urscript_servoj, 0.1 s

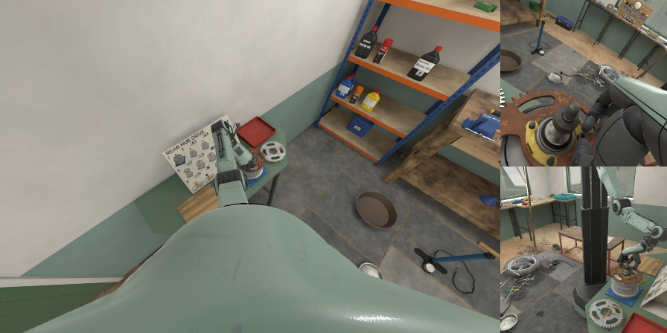R joints -10 39 46 -27 -113 147, 636 -16 141, 9 -11 -99, -75 -66 0, 4, tips 23 39 129, 24 73 131, 8 53 88, -13 49 79. Torso joints 807. Base. Head -3 58. Camera 99 -4 973, 53 -3 -85, -5 -100 0
servoj([-0.1698, 0.6869, 0.7974, -0.4664, -1.9650, 2.5584])
rq_move(245)
set_thumb([0.023, 0.039, 0.129])
set_index([0.024, 0.073, 0.131])
set_middle([0.008, 0.053, 0.088])
set_ring([-0.013, 0.049, 0.079])
set_torso([0.807])
set_base([0.000, 0.000, 0.0000])
set_head([-0.0548, 1.0132])

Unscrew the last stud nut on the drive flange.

servoj([-0.1632, 0.7067, 0.7621, -0.4421, -1.9703, 2.6107])
set_thumb([0.022, 0.040, 0.129])
set_middle([0.007, 0.053, 0.089])
set_base([0.000, 0.000, 0.0003])
